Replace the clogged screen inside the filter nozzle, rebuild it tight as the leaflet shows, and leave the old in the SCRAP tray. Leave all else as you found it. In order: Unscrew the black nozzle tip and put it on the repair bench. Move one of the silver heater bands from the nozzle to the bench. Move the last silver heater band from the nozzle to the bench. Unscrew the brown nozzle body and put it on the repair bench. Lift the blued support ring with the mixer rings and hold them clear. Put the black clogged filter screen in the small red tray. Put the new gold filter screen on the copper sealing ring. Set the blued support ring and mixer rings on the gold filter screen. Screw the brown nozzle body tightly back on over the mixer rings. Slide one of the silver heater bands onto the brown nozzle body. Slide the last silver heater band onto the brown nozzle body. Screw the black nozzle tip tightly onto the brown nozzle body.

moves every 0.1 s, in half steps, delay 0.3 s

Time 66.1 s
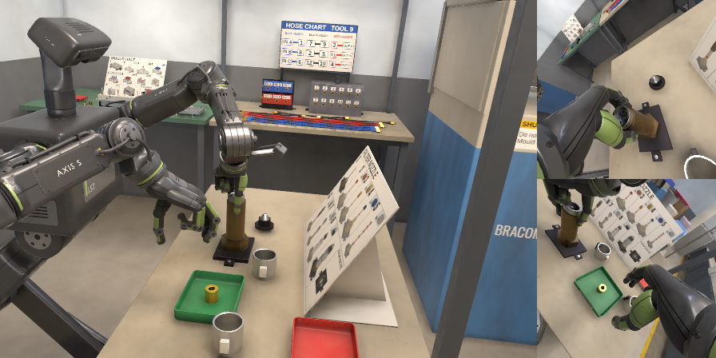C521 R465601430500600500596500528069t515505624i524588625m507589625r490540566l479539560e397571364 L485613496500600500516499401043t515483624i525425625m505426625r489458556l478458551e461543537

L496498502500594500500t500501500m501498500r500501504l501503506e477456517
L494498502502614500500r500500503l500501503
L496498502500618500500r500500502l500500502
R500498504 L500498504500620500500r500500502l500500502
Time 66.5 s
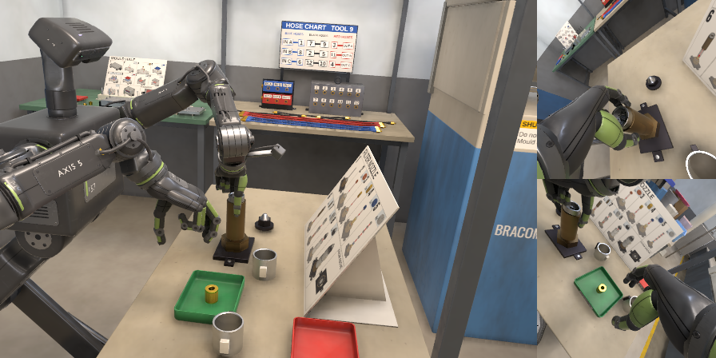C521 R465601430500600500596500528069t515505624i524588625m507589625r490540566l479539560e397571364 L486613496500600500491500400056t515489624i524419625m506418625r490460560l478459555e459538539

L500498504500620500500r500500502
L498498502500618500500r500500502
L496496500500618500500r500500502l501500501e492522613
L496498500500616500500r500500502
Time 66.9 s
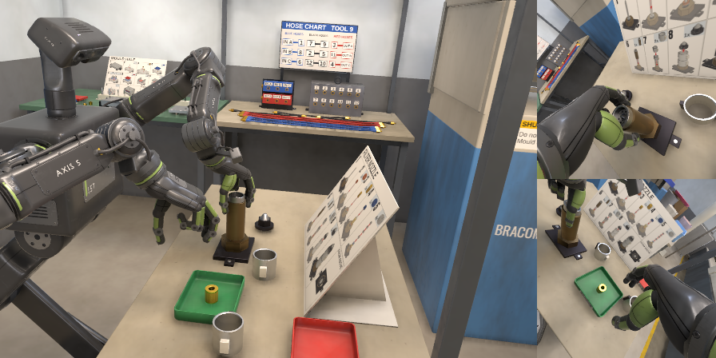C521 R465601430500600500596500528069t515505624i524588625m507589625r490540566l479539560e397571364 L486613497500600500417500444054t515488624i524419625m506419625r490459563l478460558e457535556

L498498502498612500500l501501501e486542607
L500498504498600500500
L500498504498586500500
L500498502498580502500
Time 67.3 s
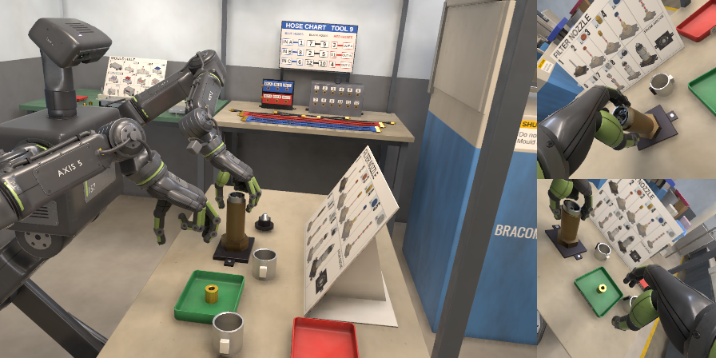C521 R465601430500600500596500528069t515505624i524588625m507589625r490540566l479539560e397571364 L485613496500600501404500527054t515488624i524419625m506419625r490460565l479460559e455542579

L500498502498576500500
L500498500498576500500
L500498500500576500500e525582513
L500498502500578500500
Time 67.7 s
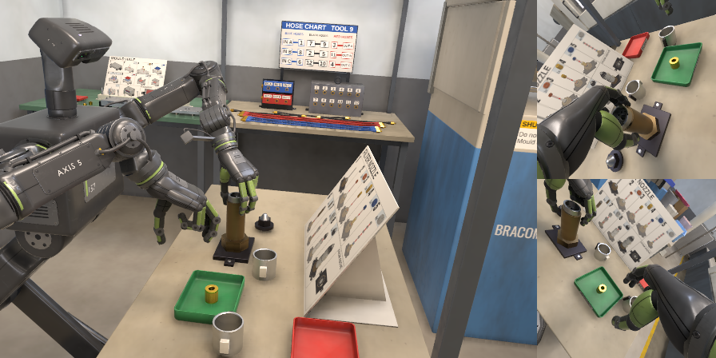C521 R465601430500600500596500528069t515505624i524588625m507589625r490540566l479539560e397571364 L485613496500600500440500580054t515488624i524419625m506419625r490460566l479461560e454551590

L500500504500584500500
L498498502500590498500
L498498500500602498500
L498498500500614500500
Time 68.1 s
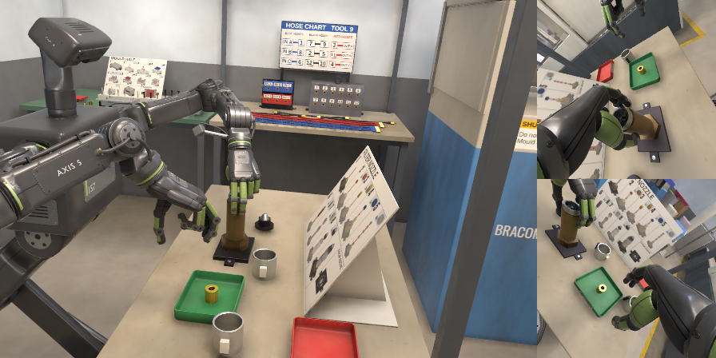C521 R465601430500600500596500528069t515505624i524588625m507589625r490540566l479539560e397571364 L486613497500600500492500600054t515488624i524419625m506419625r490460566l479461560e460566589

L498498500500620500500e539516400
L500498500500612500500
L498498502502572498500
hold
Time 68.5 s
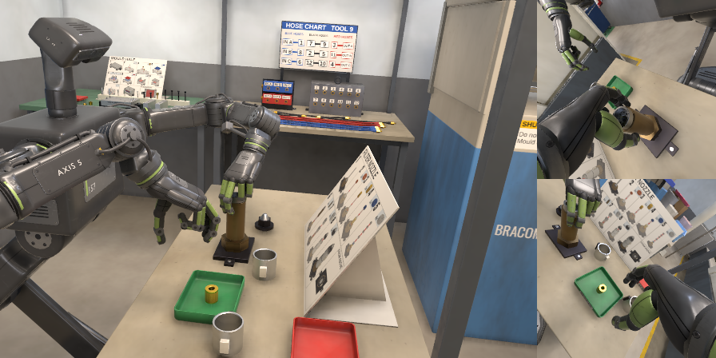C521 R465601430500600500596500528069t515505624i524588625m507589625r490540566l479539560e397571364 L485613497500600500564501577054t515488624i524419625m506419625r490460566l479461560e468573574

L498498504502504498500
hold
hold
L500500502t500495500i500505500m501505500
